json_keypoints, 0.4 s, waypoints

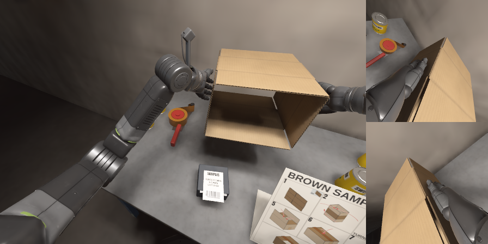R 516 -287 395, 40 88 -24, 64 -46 -61, 29, tips 56 104 74, 27 144 97, 4 153 102, -18 145 98, -39 120 89. L 542 -101 394, 15 -96 -24, -74 -26 61, 30, tips 56 -104 74, 27 -144 97, 4 -153 102, -17 -145 98, -40 -123 85. Base. Head 5 47. Camera 73 5 705, 68 6 -73, 9 -100 0
{"right": {"points": [467.6, -392.6, 423.9, 499.9, -275.2, 409.8, 531.7, -298.0, 379.7], "thumb": [55.6, 104.1, 74.1], "index": [26.8, 143.8, 96.7], "middle": [4.4, 153.2, 101.9], "ring": [-17.7, 144.7, 97.5], "little": [-39.4, 119.5, 89.4]}, "left": {"points": [524.1, 14.7, 422.0, 523.1, -107.1, 408.9, 560.3, -93.9, 378.3], "thumb": [55.8, -103.6, 74.1], "index": [26.6, -143.7, 96.5], "middle": [4.5, -153.4, 101.8], "ring": [-17.2, -144.5, 97.7], "little": [-39.5, -122.9, 84.6]}, "base": [0.0, 0.0, 0.000], "head": [0.089, 0.820]}

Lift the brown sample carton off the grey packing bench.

{"right": {"points": [469.1, -389.5, 422.2, 504.3, -274.7, 405.5, 526.8, -289.9, 384.3], "thumb": [55.4, 104.1, 74.2], "index": [26.8, 140.6, 99.3], "middle": [4.9, 147.2, 108.1], "ring": [-18.0, 144.1, 97.2], "little": [-40.0, 122.0, 85.3]}, "left": {"points": [524.2, 10.4, 421.3, 521.9, -111.3, 409.3, 557.1, -100.1, 380.5], "index": [26.6, -143.3, 96.6], "middle": [4.3, -146.8, 108.5], "ring": [-16.2, -141.5, 100.7], "little": [-39.5, -122.8, 84.7]}, "base": [1.8, 9.7, -0.006]}
